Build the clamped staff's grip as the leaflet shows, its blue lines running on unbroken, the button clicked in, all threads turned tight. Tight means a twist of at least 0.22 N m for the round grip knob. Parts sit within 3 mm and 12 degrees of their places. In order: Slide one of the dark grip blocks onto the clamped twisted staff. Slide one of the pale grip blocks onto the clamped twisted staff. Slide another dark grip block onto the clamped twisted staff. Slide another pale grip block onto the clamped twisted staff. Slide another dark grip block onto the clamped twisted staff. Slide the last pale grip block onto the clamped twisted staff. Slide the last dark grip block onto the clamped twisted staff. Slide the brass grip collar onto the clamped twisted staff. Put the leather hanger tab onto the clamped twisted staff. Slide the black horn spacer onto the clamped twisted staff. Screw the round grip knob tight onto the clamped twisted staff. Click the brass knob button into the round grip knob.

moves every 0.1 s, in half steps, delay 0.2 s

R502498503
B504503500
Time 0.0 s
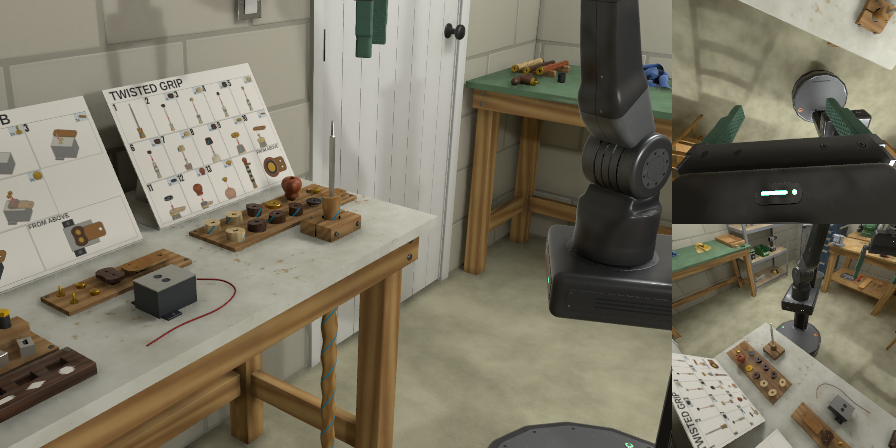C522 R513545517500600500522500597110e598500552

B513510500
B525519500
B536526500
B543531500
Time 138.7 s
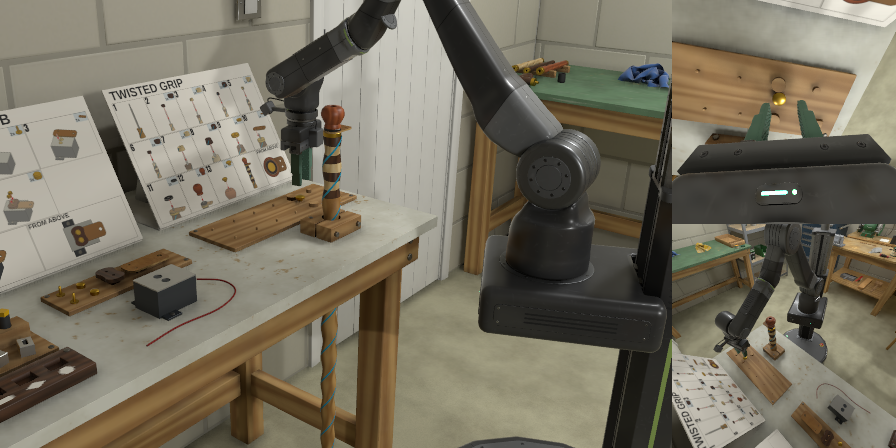C522 R484639647500600500540500592035e536521597

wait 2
R500508496
R498518494
R497526492
R497528492
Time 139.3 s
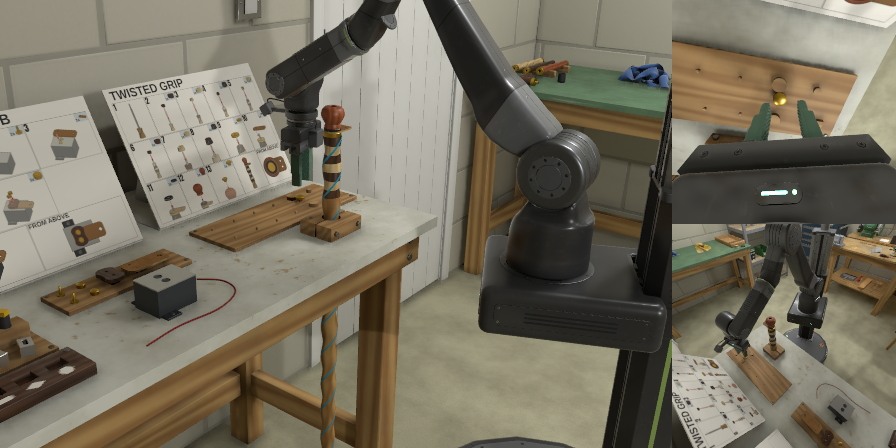C522 R484639646500600500540500592035e535521597

R500524493
R502518496
R502510499
hold
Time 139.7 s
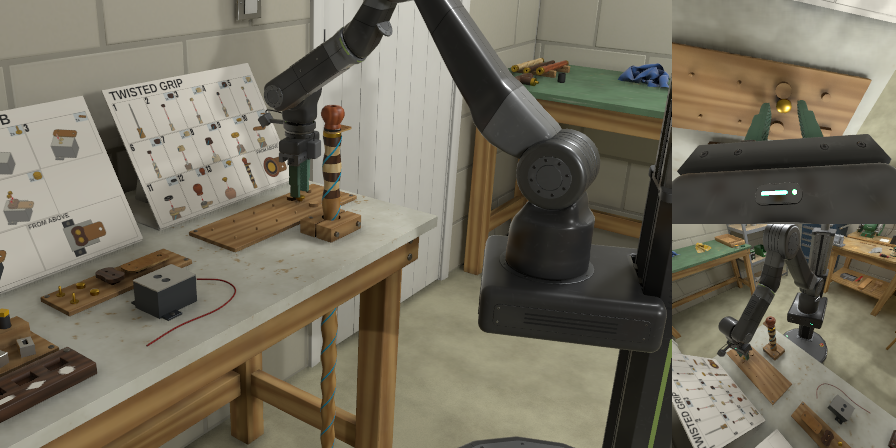C522 R483645645500600500540500592035e532524597

hold
R502498499500500500465
hold
hold
hold
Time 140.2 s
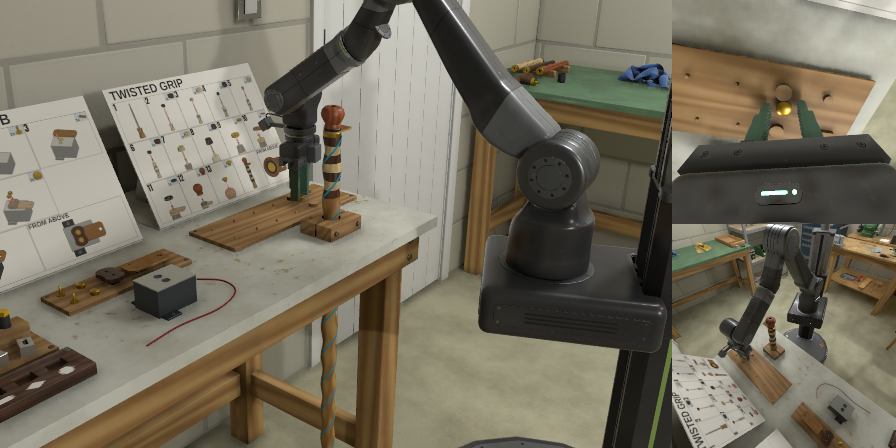C522 R484647645500600500540500592035e532525598

hold
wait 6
R502496496
hold
R502498499
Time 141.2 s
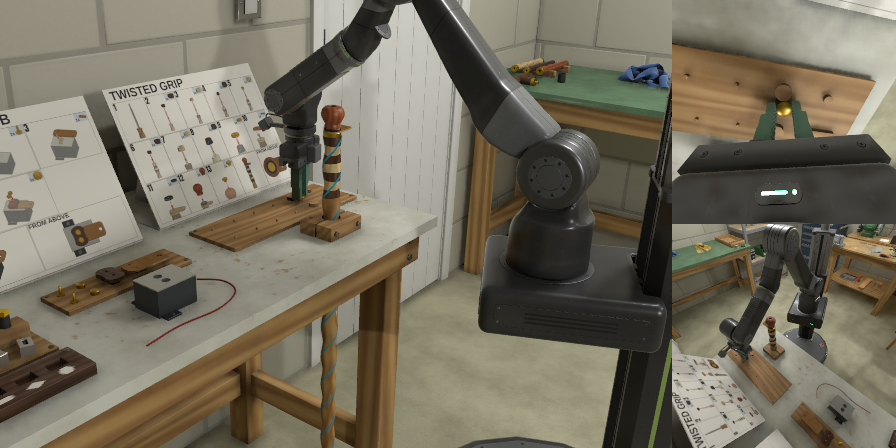C522 R484647645500600500540500592020e532525598

hold
R502496499
R501482497
R501464497
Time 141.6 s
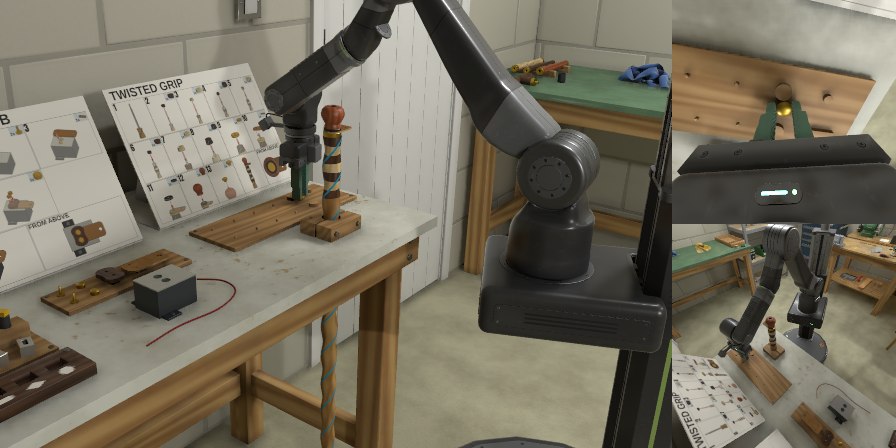C522 R484647645500600500540500592020e532524598

R504444495
R505428490
R509412480
R513400473
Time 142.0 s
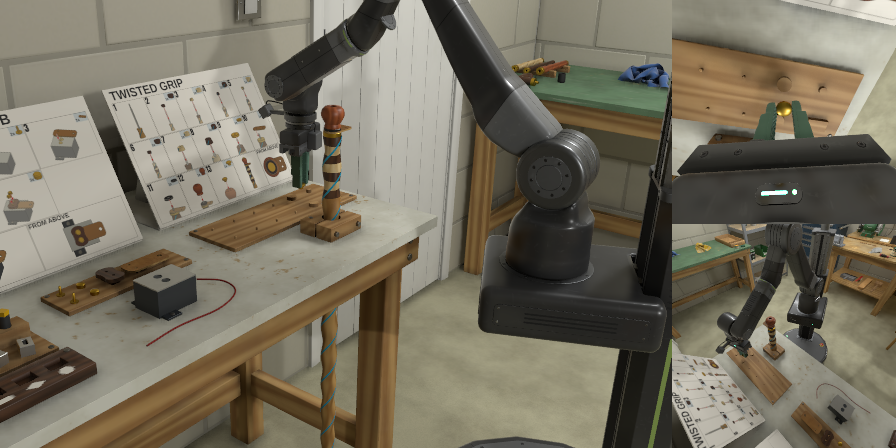C522 R484638645500600500540500592020e535521596

R516394469
R515396467
R515396467
R516396469
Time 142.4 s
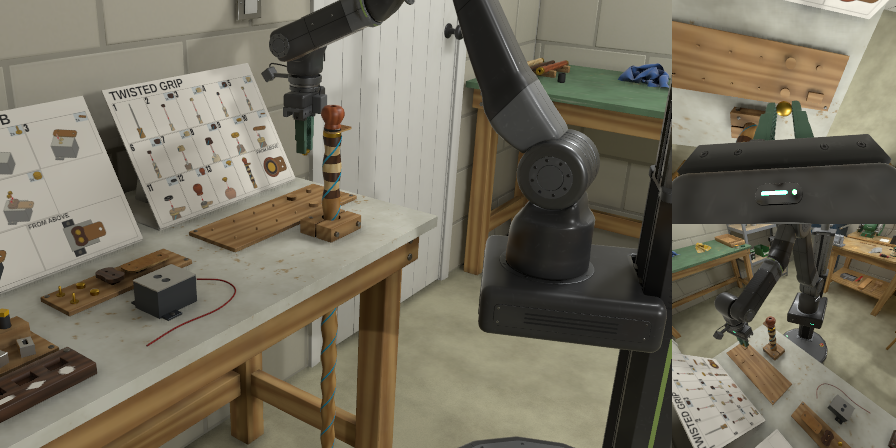C522 R487616639500600500540500592020e546511588

R517396468
R517400463
R524412447
R534432431
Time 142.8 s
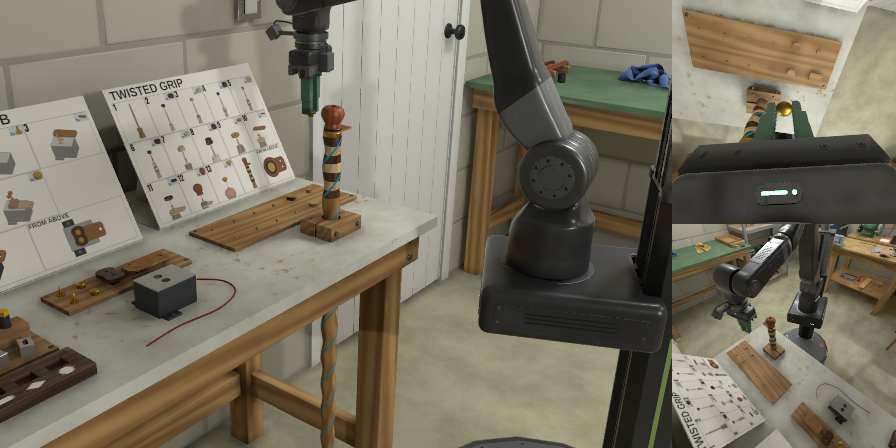C522 R490593632500600500540500592020e557503580

R541462415
R542488412
R535500431
R522500456
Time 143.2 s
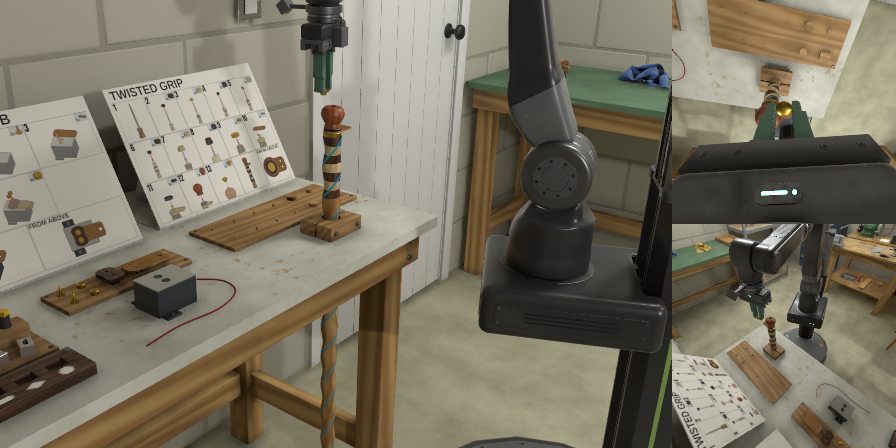C522 R497581616500600501540500592020e571497570

R511500479
hold
hold
hold
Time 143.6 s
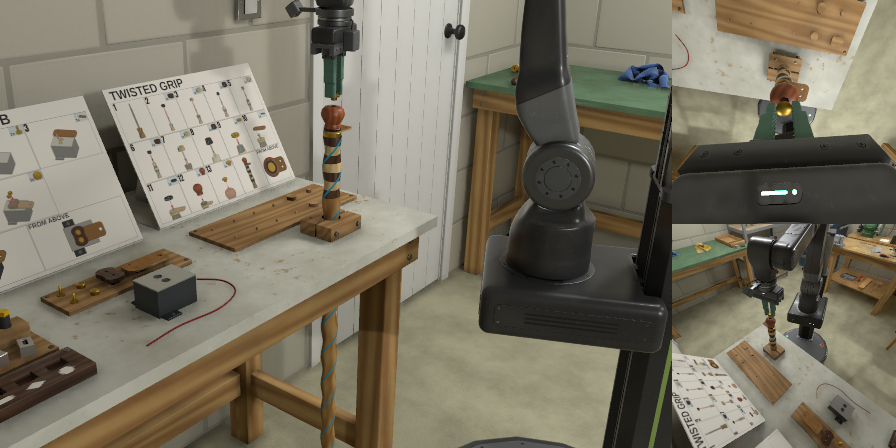C522 R501582608500600500540500592020e578495565

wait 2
R500508500
R502516499
R502518499
R502514499
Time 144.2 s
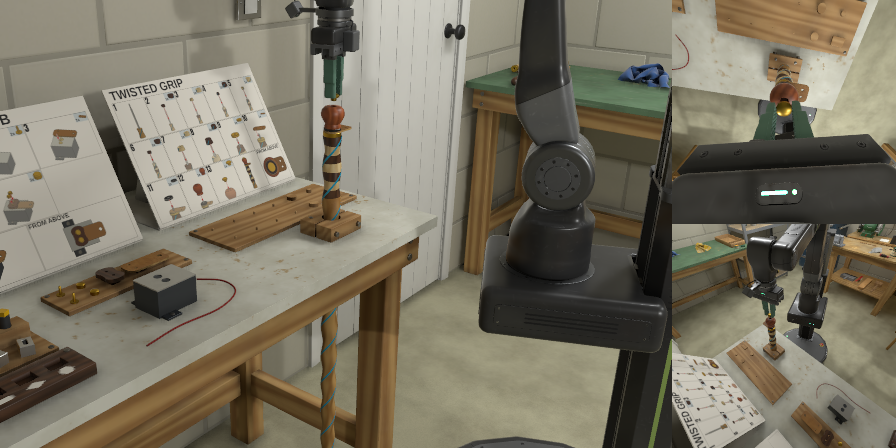C522 R501582608500600500540500592020e578495565

hold
R502504499
hold
hold
R503508498
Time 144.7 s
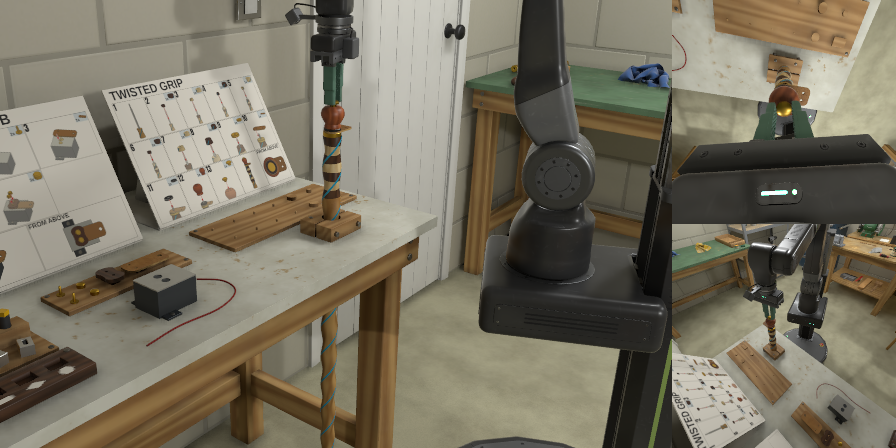C522 R501585608500600500540500592020e577495566

R503512498
R503512498
R503512498
hold
R503512498
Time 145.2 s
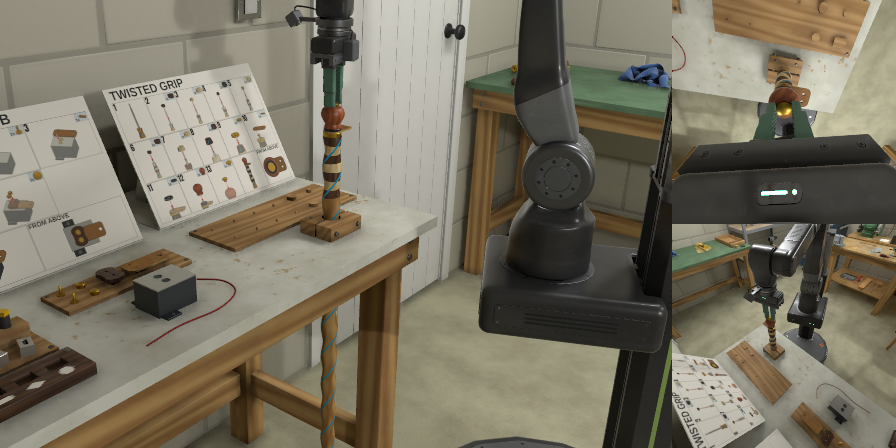C522 R501586608499600500540500592020e577495566

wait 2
R503506498
R503502498
R503498498
R503494498
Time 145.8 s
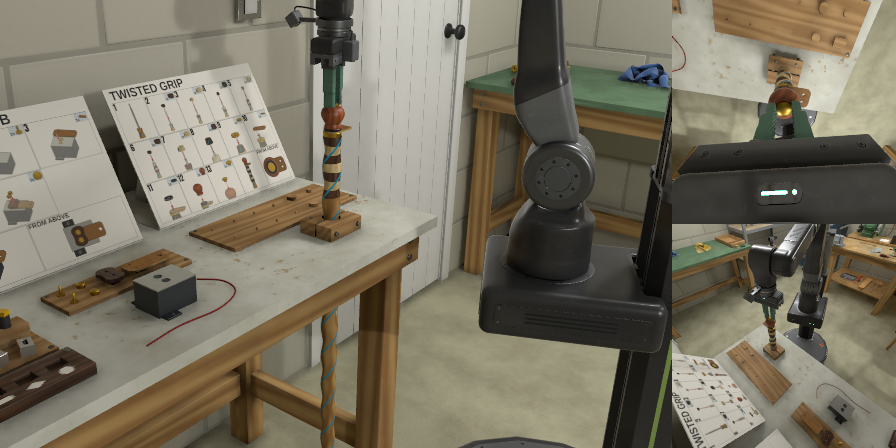C522 R501586608499600500540500592020e577495566

hold
hold
R503492498500500500525
hold
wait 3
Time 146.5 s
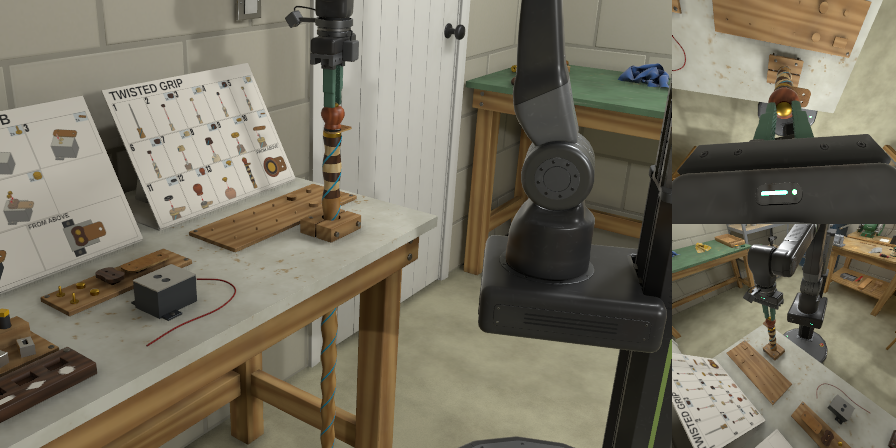C522 R501586608500600500540500592021e577495566

hold
R502492499500500500540
R502476499500500500540
R502452499500500500540
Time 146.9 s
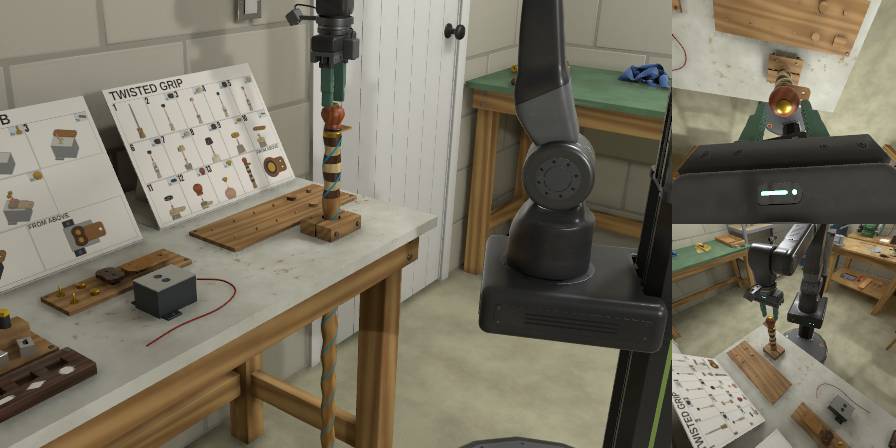C522 R501585608500600500540500592056e577495566

R502426499500500500525
R502422499
R502442499
R500466500
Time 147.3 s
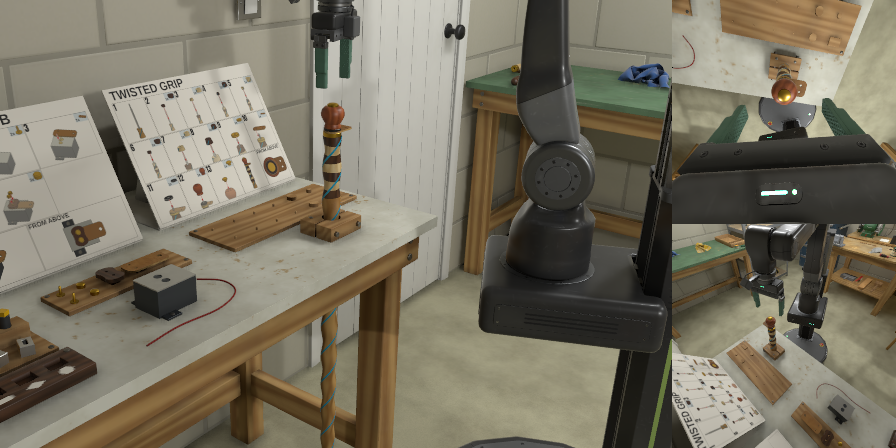C522 R501573608499600500540500592109e580494565

R500486500
hold
hold
hold
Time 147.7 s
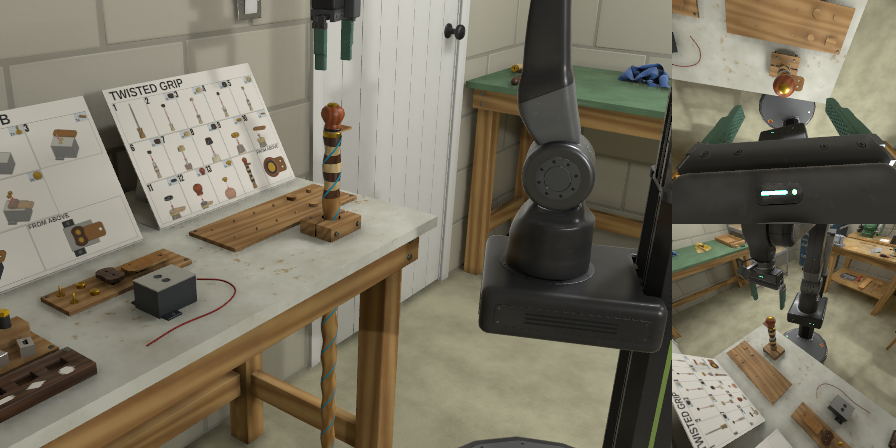C522 R501567608500600500540500592110e581494564

hold
hold
R500500500
hold
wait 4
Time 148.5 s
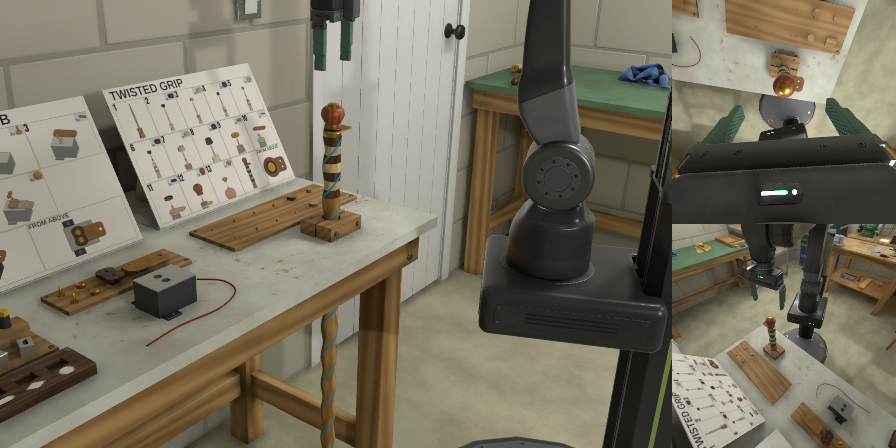C522 R501567608500600500540500592110e581494564

hold
hold
hold
hold
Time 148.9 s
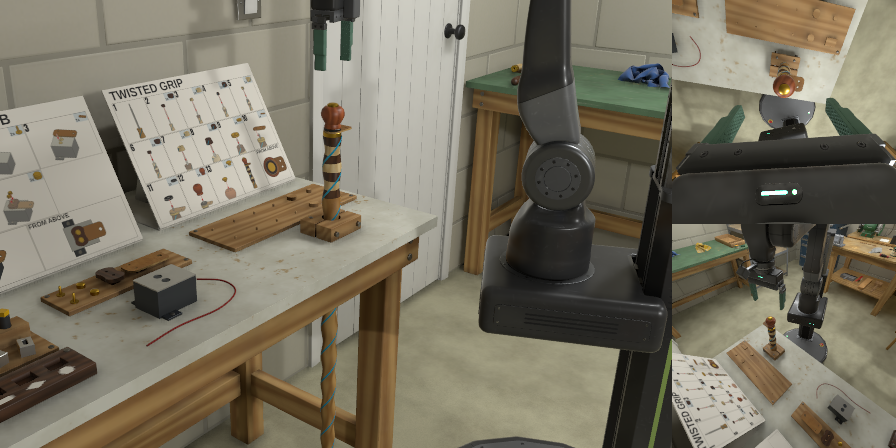C522 R501567608500600500540500592110e581494564

hold
hold
hold
hold
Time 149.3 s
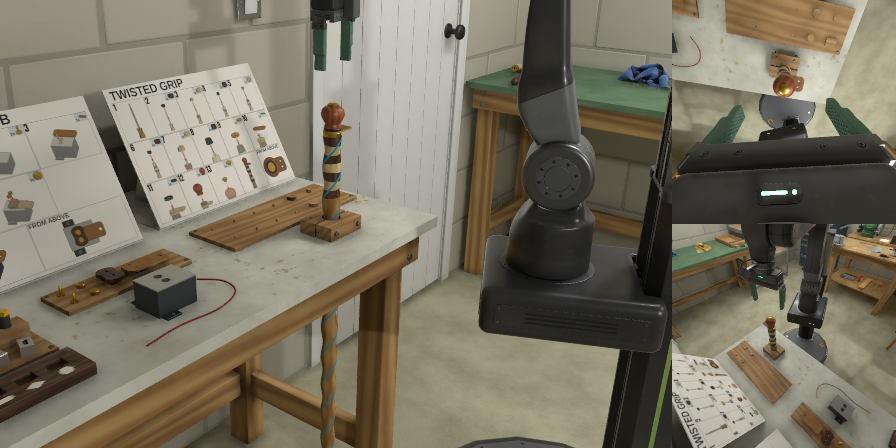C522 R501567608500600500540500592110e581494564

done
